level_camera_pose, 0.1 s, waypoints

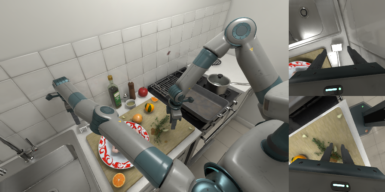R 143 696 501, 1 100 0, 3 0 -100, 35. L -465 663 552, -7 100 -4, -49 0 87, 88. Base. Camera 788, -3 67 74, 100 4 0
R536674375501600500503500400035 L384666388493600496451500587088 B500500500

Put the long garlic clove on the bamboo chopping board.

R535677375500600500504500400031 L384666388493600496453501588088
